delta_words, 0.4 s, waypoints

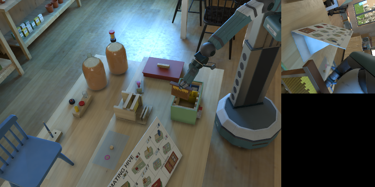R 144 995 949, -44 87 22, -46 -1 -89, 6, tips 16 32 124, 16 62 125, 7 45 64. Base. Camera 2065, -6 74 67, 100 8 0

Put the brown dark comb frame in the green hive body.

R down 1 close 6t501512497i502488496m500500500 B422497548
